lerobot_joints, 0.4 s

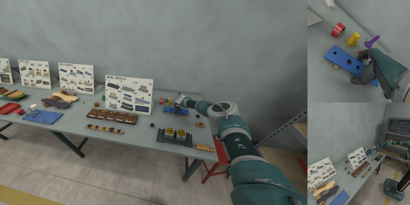R joints 80 24 -119 43 -107 32 -123, 758 -246 25, 1 0 -100, 97 -26 1, 67, tips 14 6 124, 24 88 125, 6 87 125, -10 40 66, -21 39 59. Torso joints 738. Base. Camera 139 -10 667, 75 -5 -66, -7 -100 0
{"j1.pos": 79.6, "j2.pos": 24.3, "j3.pos": -119.0, "j4.pos": 42.6, "j5.pos": -107.2, "j6.pos": 32.3, "j7.pos": -122.9, "grip.pos": 69, "thumb_x.pos": 14.5, "thumb_y.pos": 5.8, "thumb_z.pos": 124.4, "index_x.pos": 23.6, "index_y.pos": 87.6, "index_z.pos": 125.3, "middle_x.pos": 6.4, "middle_y.pos": 87.5, "middle_z.pos": 125.0, "ring_x.pos": -9.8, "ring_y.pos": 40.1, "ring_z.pos": 66.3, "little_x.pos": -21.2, "little_y.pos": 39.4, "little_z.pos": 59.3, "t1.pos": 737.8, "forward.pos": 0.0, "left.pos": 0.0, "turn_left.pos": 0.0}

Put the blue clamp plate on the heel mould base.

{"j1.pos": 79.4, "j2.pos": 24.2, "j3.pos": -119.0, "j4.pos": 42.3, "j5.pos": -107.1, "j6.pos": 32.1, "j7.pos": -123.1, "grip.pos": 55, "thumb_x.pos": 15.2, "thumb_y.pos": 12.9, "thumb_z.pos": 124.4, "index_x.pos": 23.6, "index_y.pos": 79.2, "index_z.pos": 125.3, "middle_x.pos": 6.4, "middle_y.pos": 79.2, "middle_z.pos": 125.1, "ring_x.pos": -9.9, "ring_y.pos": 40.7, "ring_z.pos": 65.6, "little_x.pos": -21.0, "little_y.pos": 40.2, "little_z.pos": 59.2, "t1.pos": 737.8, "forward.pos": 0.2, "left.pos": 0.0, "turn_left.pos": 0.0}
